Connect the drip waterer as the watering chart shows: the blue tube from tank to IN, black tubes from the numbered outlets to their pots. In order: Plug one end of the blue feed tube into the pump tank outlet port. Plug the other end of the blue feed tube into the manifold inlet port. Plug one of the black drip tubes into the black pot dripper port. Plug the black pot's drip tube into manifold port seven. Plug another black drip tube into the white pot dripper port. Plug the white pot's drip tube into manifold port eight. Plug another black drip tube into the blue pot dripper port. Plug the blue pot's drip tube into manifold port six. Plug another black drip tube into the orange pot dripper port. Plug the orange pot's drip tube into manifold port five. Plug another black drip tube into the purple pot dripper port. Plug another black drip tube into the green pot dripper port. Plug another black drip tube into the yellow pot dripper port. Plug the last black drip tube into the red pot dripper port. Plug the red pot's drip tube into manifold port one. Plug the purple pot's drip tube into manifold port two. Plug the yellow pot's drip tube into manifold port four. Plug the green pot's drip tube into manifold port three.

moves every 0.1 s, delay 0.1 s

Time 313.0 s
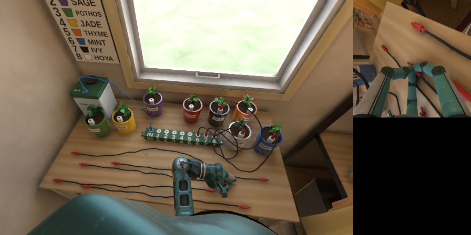C552 R558686308569572493428569508000t500499646i509505650m489507650e509649248 E541552

Ri467481470m532481472
Rt500519486i466480469m533481471
Rt500493500
Rt500490500
Rt500487500
Rt500498500
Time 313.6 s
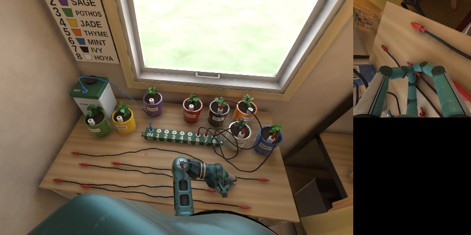C552 R558686308569572493428569507003t500494646i509505650m489506650e509649248 E541552

Rt500504500
Rt500507500
hold
hold
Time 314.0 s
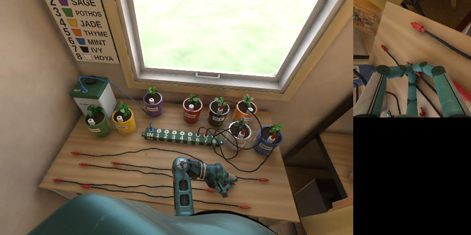C552 R558686308568573493428569508004t500493646i509505650m489506650e509649248 E541552

hold
hold
R500495501
R499486500
R495474495499499499500
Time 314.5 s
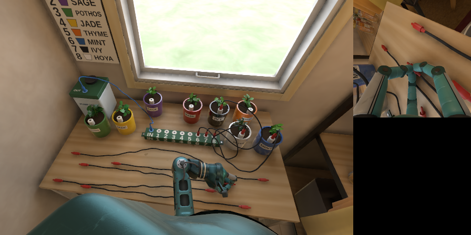C552 R557685308568573493428569507003t500494646i509505650m489506650e509649248 E541552

R489467488497498499500
R483461483492496500500
R481457483488494501500
R482455488486492502500
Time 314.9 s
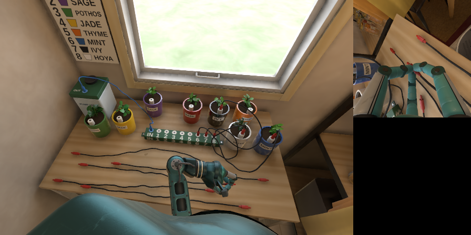C552 R552670303569572490428569499003t500494646i509505650m489506650e509649244 E541552

R485455495485491502500
R488454502485491502500
R491453508486491502500
R494450515490491502500
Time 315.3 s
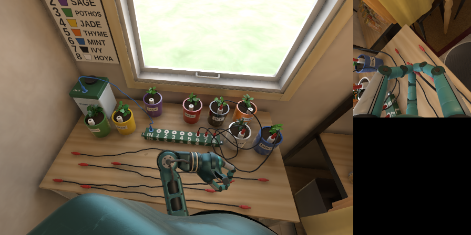C552 R546651301568572484427564476003t500494646i509505650m489506650e508649246 E541552

R498448523494492502500
R505449533500493503500
R512453541507495505500
R518458546514498508500
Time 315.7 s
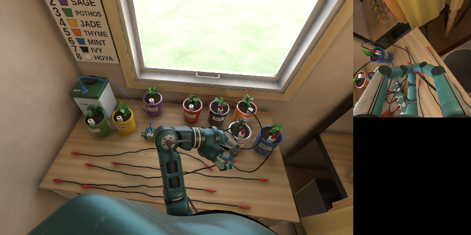C552 R546630313566574488428559464003t500494646i509505650m489506650e505646264 E541552

R521464548518500511500
R524470549521502514500
R526475548523504516500
R527480546524506517500
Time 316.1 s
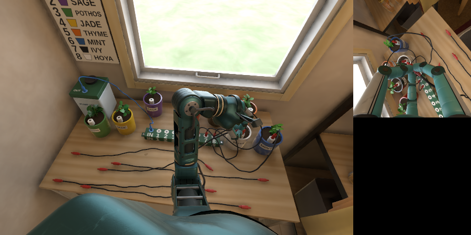C552 R555616333552585509417553480003t500494646i509505650m489506650e509634288 E541552

R528486545524507518500
R528492543523508520500
R527496540522509521500
R526500537520511521500
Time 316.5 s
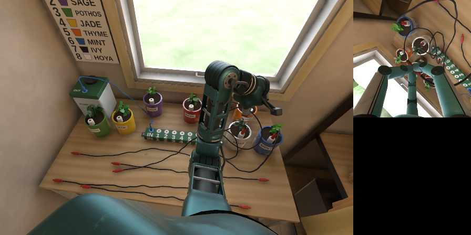C552 R566610352531589533405531504003t500494646i509505650m489506650e522622301 E541552

R525503535519513521500
R524506533518514521500
R523508530517515521500
R521511527516516521500
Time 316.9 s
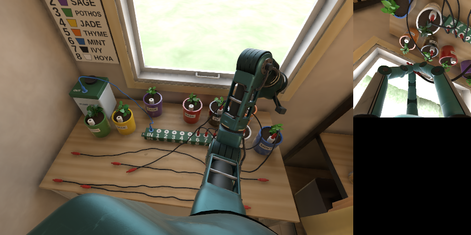C552 R576611367513585552403499526003t500494646i509505650m489506650e535615304 E541552

R519512524515517522500
R517513521514519522500
R516515518512520522500
R515517516510521522500
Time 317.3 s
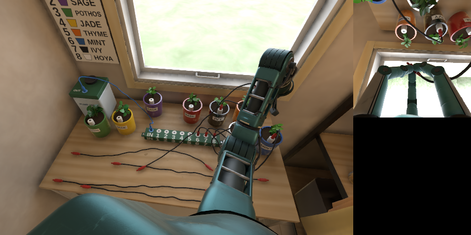C552 R583615378503575567418464545003t500494646i509505650m489506650e543610304 E541552

R514517513509522522500
R512519511507522522500
R511521509506522522500
R509525507504523522500
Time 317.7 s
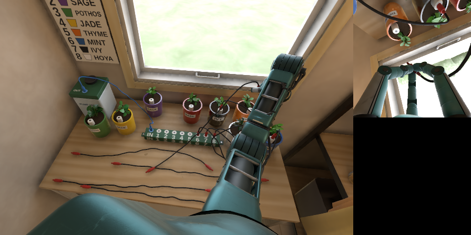C552 R589622384503567574451436559003t500494646i509505650m489506650e548607303 E541552

R507529505503523521500
R505531503501522520500
R503533500500519517500
R501533499499515514500
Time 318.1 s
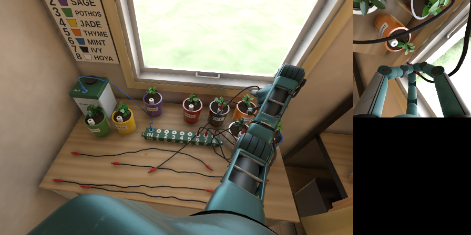C552 R592634385507566575493426566003t500494646i509505650m489506650e551605303 E541552

R499531499499511510500
R499524499
R500518499
R500510500
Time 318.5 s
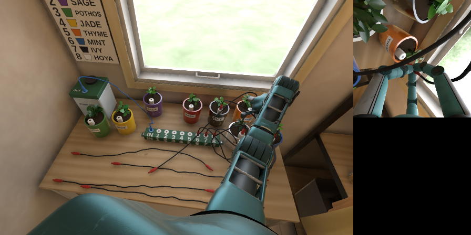C552 R592646385509567573510426567003t500494646i509505650m489506650e552606301 E541552

R500503500
hold
hold
hold
R500503500501500500500
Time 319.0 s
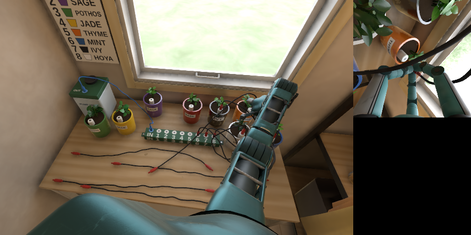C552 R592647385509568573510426567003t500494646i509505650m489506650e552607301 E541552

R499506500502500500500
R499508500
R500508500501500499500
R500509500
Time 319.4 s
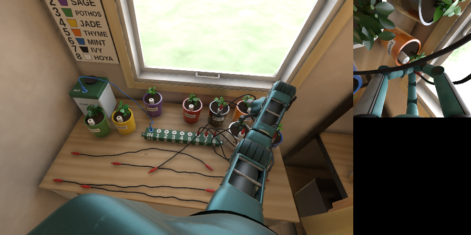C552 R592650385509566574510425565003t500494646i509505650m489506650e551609300 E541552

R500509500
R500508499
R500508499499500501500
hold
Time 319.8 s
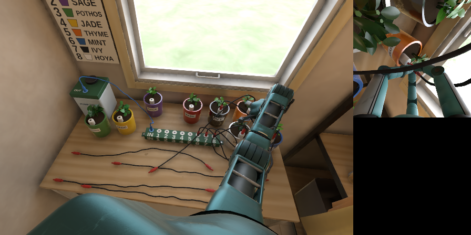C552 R592652386510565575509424565003t500494646i509505650m489506650e551610300 E541552

hold
hold
hold
R501506500
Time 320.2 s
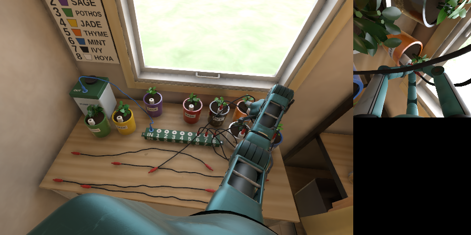C552 R592652386509565575509424565003t500494646i509505650m489506650e551610300 E541552

R501510500
R501513499
R501514499
R501514499
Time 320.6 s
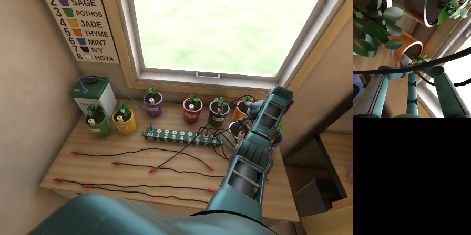C552 R592653386509564576509423564003t500494646i509505650m489506650e551610301 E541552

hold
hold
hold
R501508500t500487506i482490487m516491490
R501507500t500484506i513508502m490506503
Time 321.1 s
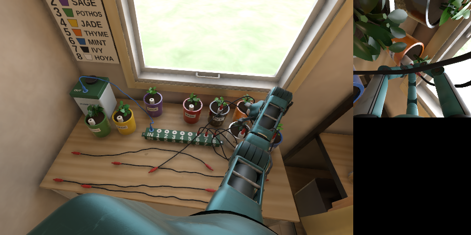C552 R592654386509564576509423564003t500494646i509505650m489506650e551610300 E541552

R501506500i515509503m488507504
R501504501t500486504i516509503m487507504
Rt500484506i507504502m494504502
R501503500t500483506i499499500m501500500
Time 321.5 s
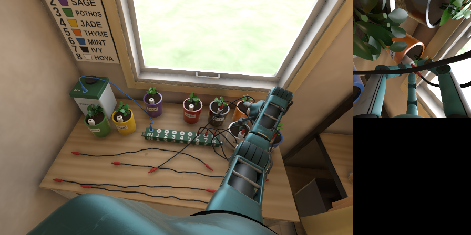C552 R592654386509565575509424565024t500488648i521512653m479512653e551610300 E541552

R500501497t500482506m503498499
R500497494t500481506i496498499m503498499
R500488493t500494502
R500479491t500505499
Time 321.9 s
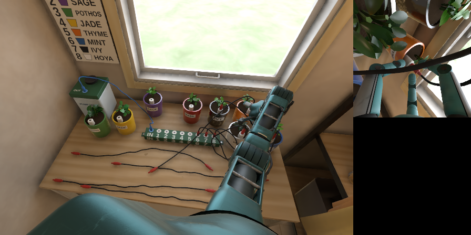C552 R592653384509566575509425565035t500471654i521512653m480512653e551611299 E541552

R498474487t500508498
R498470484501500500500
R500462484506500498500t500503499
R502455485512500497500
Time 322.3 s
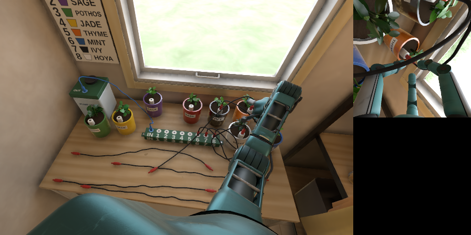C552 R591643379510565575509424565030t500476653i520511652m480511653e551613297 E541552

R498452487520501499500t500501500
R492454488527502503500
R485460486529503509500
R480466482527504515500
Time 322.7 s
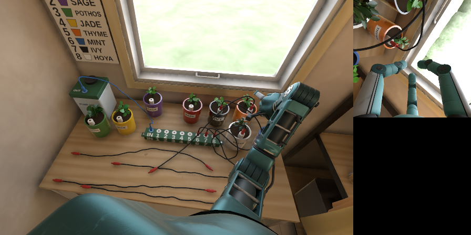C552 R590623374512544589510410543029t500478652i520511652m480511653e551621289 E541552

R476474477523505521500
R473481474519505526500
R472488474514504530500
R472493474509502531500
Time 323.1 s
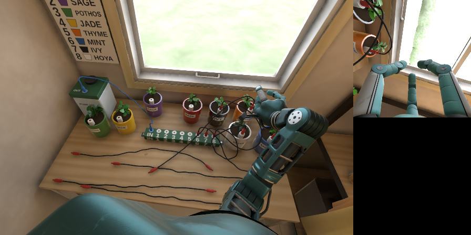C552 R581611365512516598537408510029t500478652i519511652m480511653e547631277 E541552

R472496474506501532500
R471497475503500532500
R471498476500499533500
R471499477498498533500
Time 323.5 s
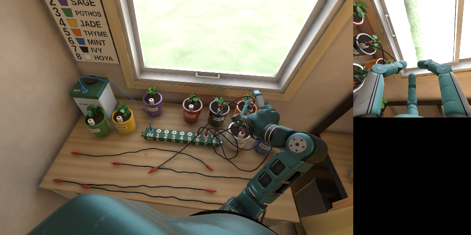C552 R569608354509511599574432501029t500478652i519511652m480511653e542638268 E541552

R470500478495496532500
R469501479493495530500
R468501479490494529500
R467502480488493529500
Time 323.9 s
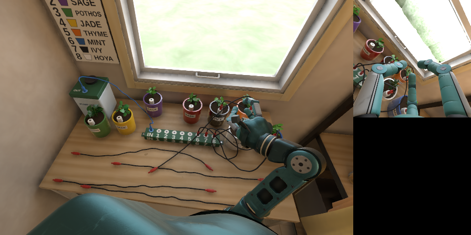C552 R556608344498520598595471507029t500478652i519511652m480511653e539641263 E541552

R467503480485492527500
R466504481483491526500
R465505482482491524500
R464507483480491522500
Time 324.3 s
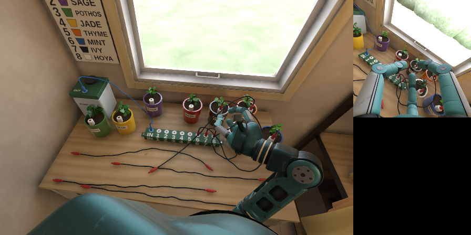C552 R541610336478535591597512519029t500478652i519511652m480511653e537642261 E541552

R464508484478490520500
R463509485476490518500
R462511487474491515500
R461513488472492513500
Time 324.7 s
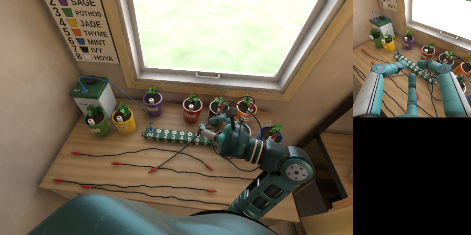C552 R525613328454551573586546522029t500478652i519511652m480511653e535642262 E541552

R460516489471493510500
R459519490470494507500
R458523491469496503500
R457527493469498500500
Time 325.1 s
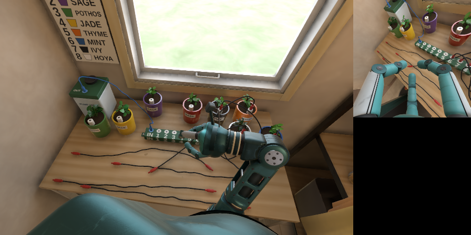C552 R508620323440568542576564506029t500478652i519511652m480511653e530643266 E541552

R456532496470500495500
R455536499473500490500
R456540502479500486500
R457543504485498483500
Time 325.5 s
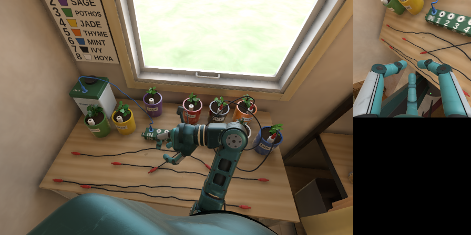C552 R489634320444582508580556480029t500478652i519511652m480511653e520644269 E541552

R459545506493494480500
R460546507500489479500
R464545507506484480500
R469541506509479481500
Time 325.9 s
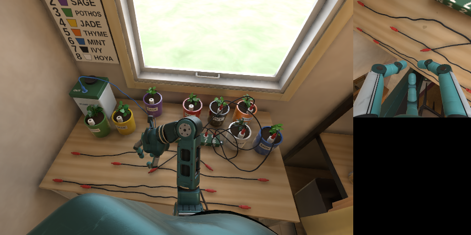C552 R472653321469595492594529482029t500478652i519511652m480511653e509644270 E541552

R476535504510476484500
R483529502508476487500
R490526500506480491500
R494524499504485494500
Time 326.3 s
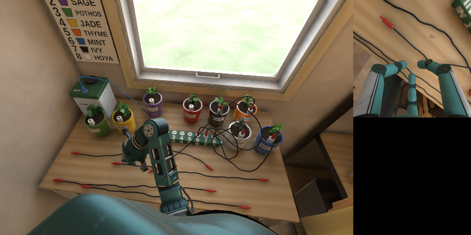C552 R463669323495600497599506515029t500478652i519511652m480511653e500643271 E541552

R497521498
R499516499
R501509500
hold
